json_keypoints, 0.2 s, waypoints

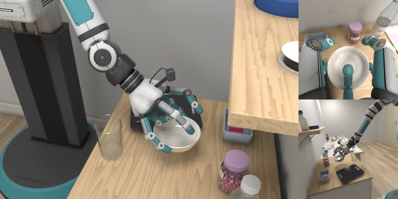R 365 715 114, 13 76 -64, 50 -60 -62, 85, tips 0 -65 147, 63 -20 147, 39 52 149, 12 -17 93, -62 -21 149. Camera 888 777 614, -76 -20 -62, -25 97 -1
{"arm": {"points": [349.5, 623.8, 191.2, 338.2, 746.7, 147.1, 391.0, 683.0, 81.9], "thumb": [0.0, -65.3, 146.7], "index": [62.6, -20.1, 146.8], "middle": [39.3, 52.3, 148.9], "ring": [12.5, -17.3, 93.1], "little": [-61.9, -21.1, 149.0]}}

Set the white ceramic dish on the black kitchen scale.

{"arm": {"points": [291.0, 604.7, 198.8, 268.7, 721.7, 151.1, 320.3, 673.2, 94.3], "thumb": [0.0, -65.8, 146.2], "index": [62.2, -20.7, 146.4], "middle": [34.0, 46.5, 149.0], "ring": [12.5, -17.5, 93.6], "little": [-55.2, -17.9, 149.0]}}
